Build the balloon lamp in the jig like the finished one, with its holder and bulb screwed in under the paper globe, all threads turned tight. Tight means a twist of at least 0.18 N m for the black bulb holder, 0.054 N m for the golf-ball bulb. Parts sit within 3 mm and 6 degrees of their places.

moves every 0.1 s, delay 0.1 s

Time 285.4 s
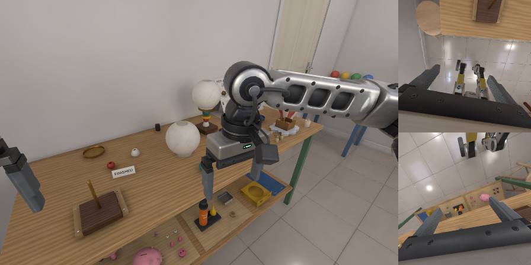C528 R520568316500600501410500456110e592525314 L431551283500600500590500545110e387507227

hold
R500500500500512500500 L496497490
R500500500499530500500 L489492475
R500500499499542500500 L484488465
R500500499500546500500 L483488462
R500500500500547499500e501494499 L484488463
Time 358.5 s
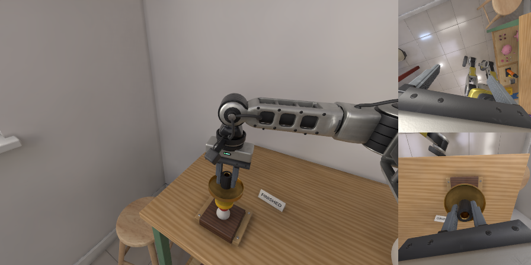C528 R521587337500600500408500539029e590533315 L417541251500600500590500545110e380514196

R500500500500542500500
R500500500500551500500
R500500500500553500500
R500500500500554500500e499497500
R500500500500554500500
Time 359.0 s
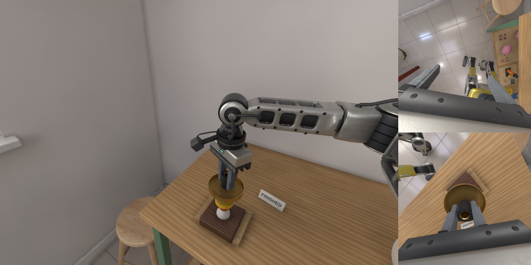C528 R521587337500600500472500596029e590532315 L417541251500600500590500545110e380514196

R500500500499553500500
R500500500499553500500
R500500499500553499500
R500500499499553499500
R500500500499554500500e500498500
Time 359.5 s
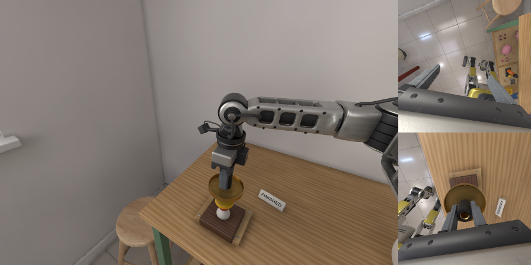C528 R521587337500600500564500577029e590533315 L417540251500600500590500545110e380514196

R500500500500554500500
R500500500500553500500
R500500500500553500500
R500500500500554500500
R500500500500554500500e499498500
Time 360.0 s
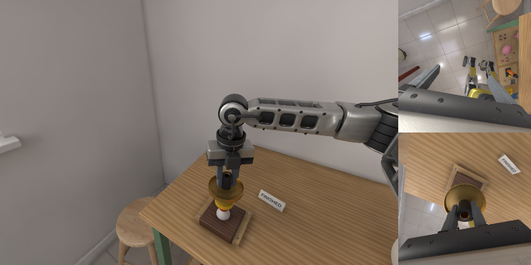C528 R521587337500600500599500488029e590533315 L417541251500600500590500545110e380514196

R499500500500553500500
R499500500500553500500
R499500500500553500500
R500500500500553500500e499497500
R500500500499553500500
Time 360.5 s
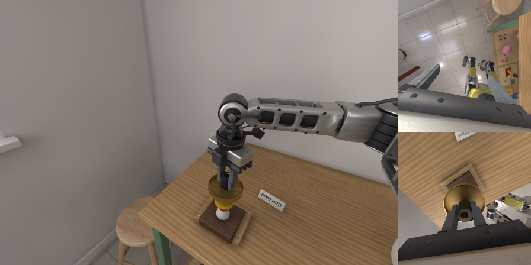C528 R521587337500600500545500411029e590532315 L417541251500600500590500545110e380514196

R500500500499550500510
R500500500500532500500
R500500500500512500500
hold
hold
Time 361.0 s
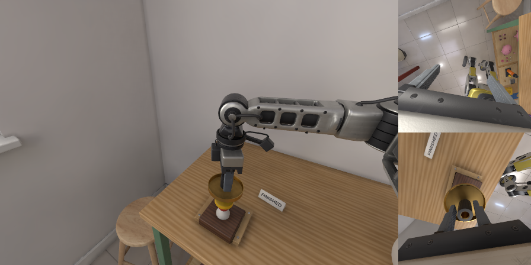C528 R521587337500600500498500400039e590532315 L417541251500600500590500545110e380514196

hold
R500500500500477500500
R500500500500454500500
R500500500500444500500
R500500500500444500500e500499500
R500500500500444500500
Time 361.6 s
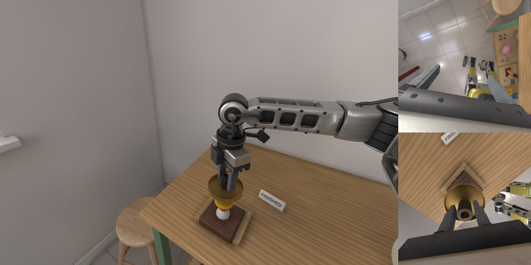C528 R521587337500600500559500419039e590532315 L417541251500600500590500545110e380514196

R500500500500444500500
R500501500500443500500
R500500500500443500500e500498500
R500500500500444500500
R500500500500444501500
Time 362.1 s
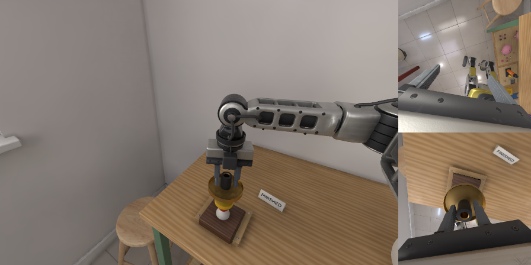C528 R521588337500600500599500510039e590533315 L417541251500600500590500545110e380515196

R500500500500444501500
R500500500500444500500
R500500500500444500500e499499500
R500500500500444500500
R500499500500444501500
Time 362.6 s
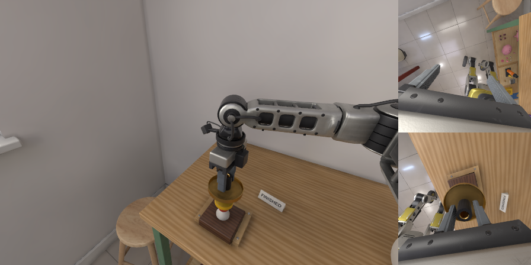C528 R521587337500600500542500591039e590533315 L417541251500600500590500545110e380514196

R500500500500443501500
R500500500500443500500e500499500
R500500500500444500500
R500500500500444500500
R500501500500444500500
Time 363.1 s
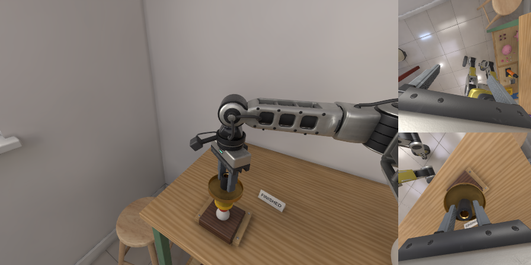C528 R521588337500600500442500582039e590533315 L417541251500600500590500545110e380515196

R500500500500444500500e501498499
R500500500500444500500
R500499500500443500500
R500500500499443500500
R500500500500444501500
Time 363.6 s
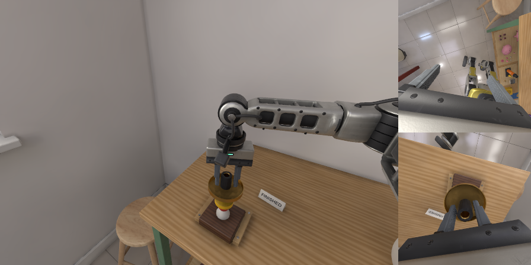C528 R521587337500600500400500491039e590533315 L417541251500600500590500545110e380514196

R500500500500444501500e501498499
R500500500500444500500
R500500500500448500500
R500500500500467500500
R500500500500487500500
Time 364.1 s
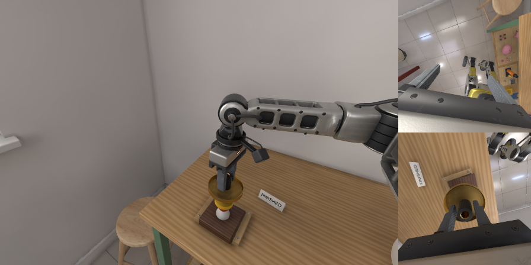C528 R521587337500600500452500413039e590533315 L417541251500600500590500545110e380514196

hold
R500500500500500500480
R500500500500501500500
hold
hold
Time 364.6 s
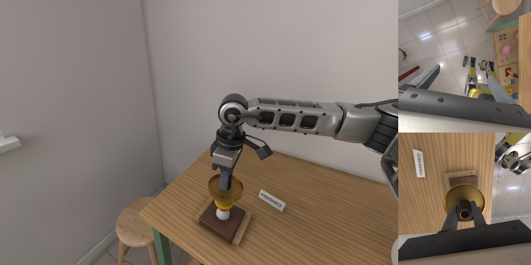C528 R521587337500600500456500410029e590533315 L417541251500600500590500545110e380514196

R501500500500504500500
R501500500500523500500
R501500500500544500500
R500500500500554500500
R500500500500556499500e499496500
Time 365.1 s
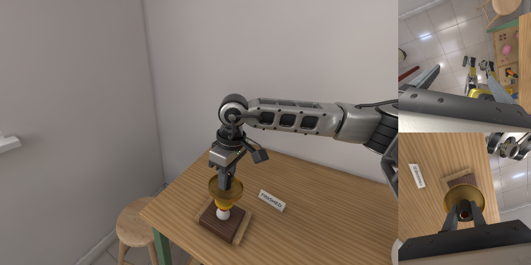C528 R521587337500600500422500437029e590534315 L417541251500600500590500545110e380514196

R501500500500556499500
R501500500500557500500
R501500500500557500500
R501500500500556499500
R501500500499556499500
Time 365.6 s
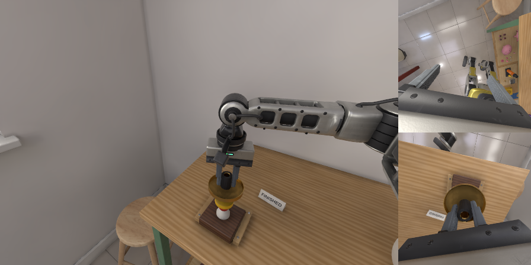C528 R521587337500600500407499536029e590533315 L417540251500600500590500545110e380514196

R501500500499556499500e500497500
R501500500500557499500
R501501500500557499500
R501501500499556499500
R501500500499556499500
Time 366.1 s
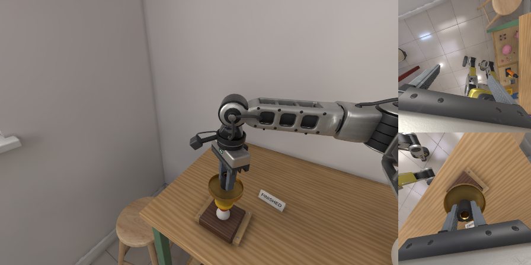C528 R521587337500600500484499599029e590533315 L417541251500600500590500545110e380514196

R501501499499556499500e500499500
R501501499500556499500
R501501499499557500500
R501500500499557500500
R501500500499556500500e499498500
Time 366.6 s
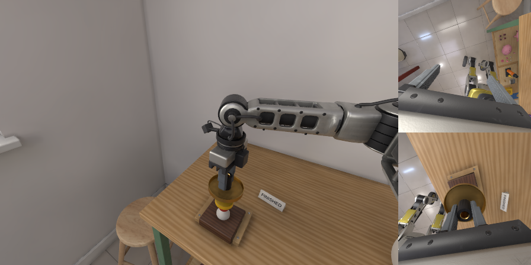C528 R521587337500600500577500564029e590533315 L417541251500600500590500545110e380514196

R500501500500556500500
R500501500500556500500
R500501500500556500500
R500500500500557500500e499497500
R500500500500557500500
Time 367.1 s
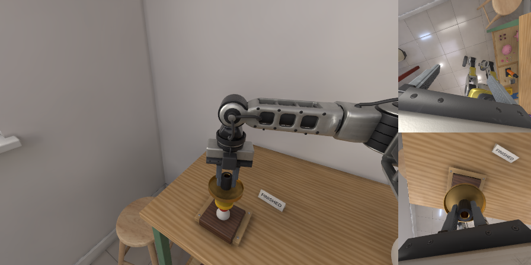C528 R521587337500600500594500466029e590532315 L417541251500600500590500545110e380514196

R500500500500556500500
R500500500500556500500
R500500500500556500500
R500500501500553500510
R500500501500534500500
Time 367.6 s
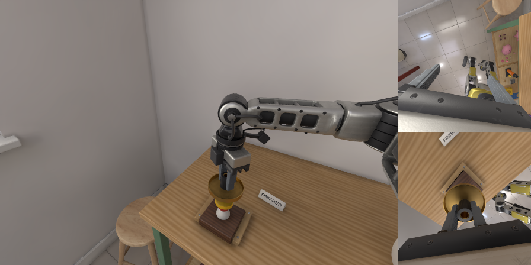C528 R521587337500600500519500402029e590532315 L417540251500600500590500545110e380514196

hold
hold
R500500500500500500500
hold
R500500500
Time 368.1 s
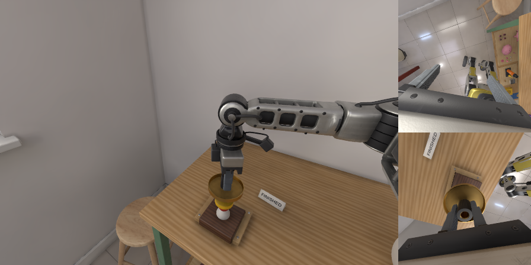C528 R521587337500600500498500400039e590532315 L417540251500600500590500545110e380514196

hold
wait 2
R500500500500477500500e499495500
R500500500500454500500
R500500500500444500500
R500501500500444500500
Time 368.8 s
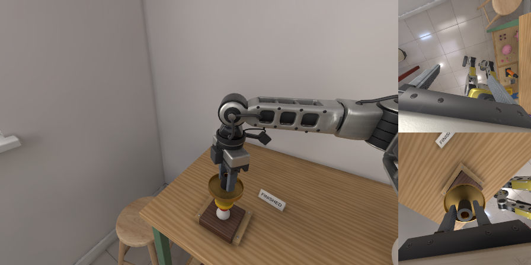C528 R521587337500600500550500413039e590531315 L417540251500600500590500545110e380514196

R500500500500444501500
R500500500500443501500
R500500500500443500500
R500500500500444500500e500498500
R500500500500444500500
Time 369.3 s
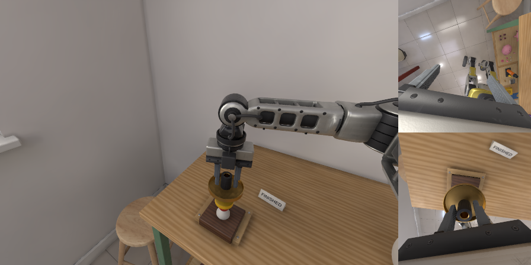C528 R521587337500600500600500500039e590532315 L417540251500600500590500544110e380514196

R500500500500444500500
R500500500500444500500
R500500500500444501500
R500500500500444501500e501498499
R500500500500444500500
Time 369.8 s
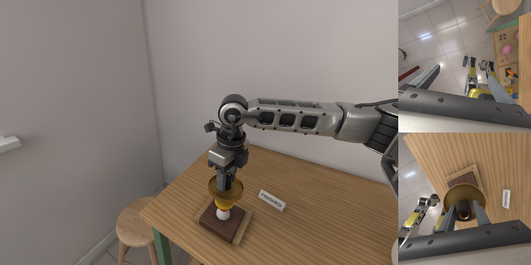C528 R521587337500600500551500586039e590533315 L417541251500600500590500545110e380514196

R500500500500443500500
R500500500500443500500
R500500500500444500500
R500500500500444501500e501498499
R500500500500444501500
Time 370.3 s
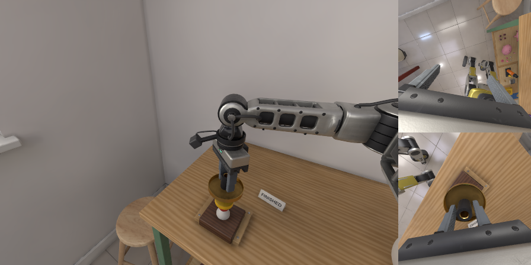C528 R521587337500600500451500587039e590533315 L417541251500600500590500545110e380514196

R500500500500444500500
R500500500500444500500
R500500500500444500500
R500500500500444500500e500499500
R500500500500443500500
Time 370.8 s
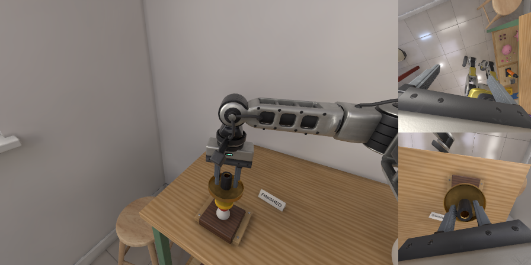C528 R521587337500600500400500502039e590533315 L417541251500600500590500544110e380514196

R500500500500443500500
R500500500500444500500
R500500500500444500500e499498500
R500500500500448500500
R500500500500467500500
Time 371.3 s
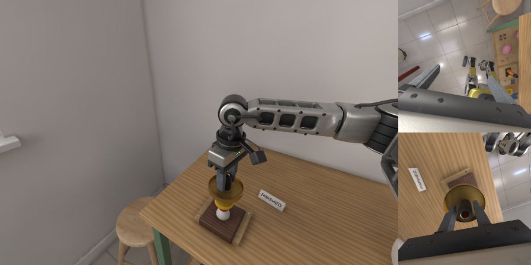C528 R521587337500600500446500416039e590533315 L417541251500600500590500545110e380514196

R500500500500487500500
hold
R500500500500500500480
hold
hold
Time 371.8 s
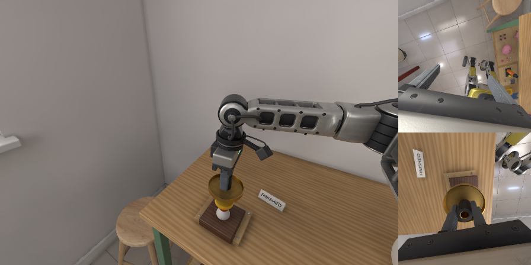C528 R521587337500600500456500410029e590533315 L417541251500600500590500545110e380514196

hold
R500500501500504500500
R500500501500524500500
R500500501500545500500
R500500500500554500500
R500500500500556500500e501497499
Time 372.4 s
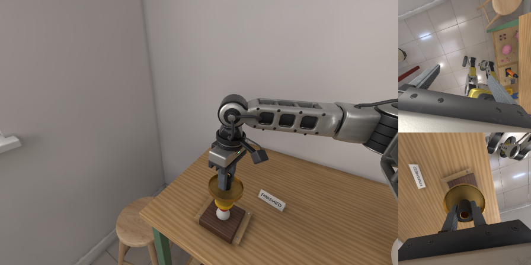C528 R521587337500600500422500437029e590534315 L417541251500600500590500545110e380514196

R500500501500556500500
R501500501500556500500
R501500500500556500500
R501500500500557500500
R500500500500557500500
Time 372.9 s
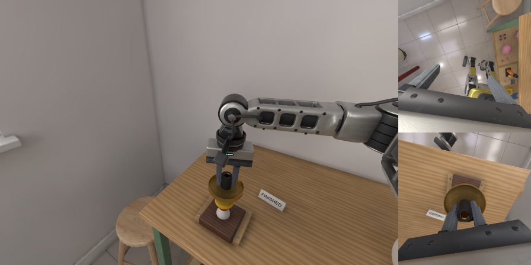C528 R521587337500600500406500535029e590533315 L417541251500600500590500545110e380514196

R500500500500556500500e499497500
R501500500500556500500
R501500500500556500500
R501500500499557499500
R501500500499557499500
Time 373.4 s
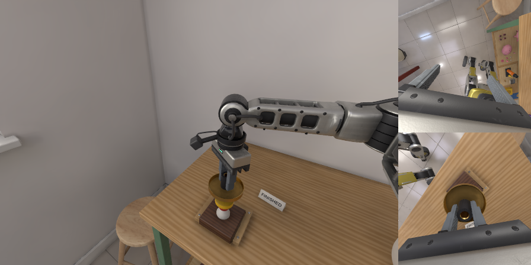C528 R521587337500600500483500599029e590533315 L417541251500600500590500545110e380514196

R501500499500556499500e500499500
R500500499500556499500
R501500500500556500500
R501500500500556500500e499499500
R500500500500557499500
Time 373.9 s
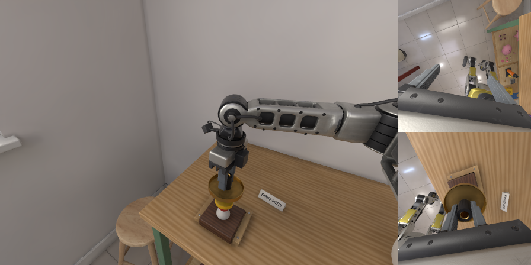C528 R521587337500600500577500564029e590533315 L417541251500600500590500545110e380514196

R500500500499557499500
R501500500500556500500e499498500
R500500500500556500500
R500500500500556500500
R500500500500556500500
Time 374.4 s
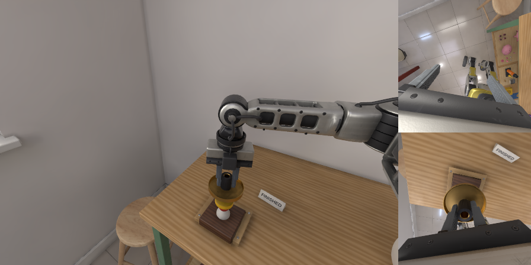C528 R521588337500600500594500466029e590533315 L417541251500600500590500545110e380514196

R500500500500557499500
R500500500500557499500e500497500
R500500500500556500500
R500500500500552500510
R500500500499533500500
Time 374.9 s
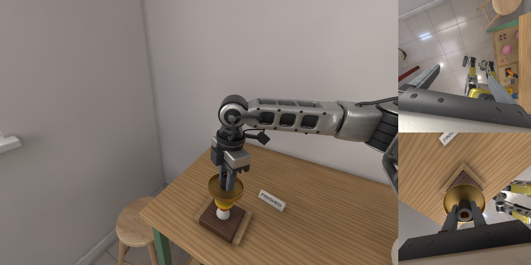C528 R521588337500600500519500402029e590532315 L417541251500600500590500545110e380514196

R500500500499513500500
hold
hold
hold
R500500500500476500500
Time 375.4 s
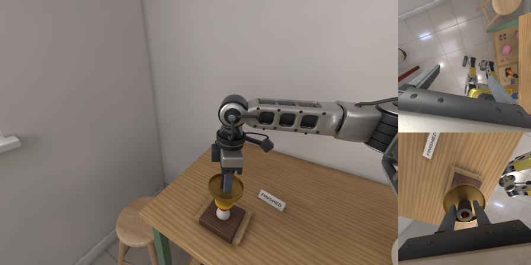C528 R521588337500600500498500400039e590532315 L417541251500600500590500545110e380514196

R500500500500453500500
R500500500501445500500e499497500
R500500500500444500500
R500500500500443501500
R500500500500444501500
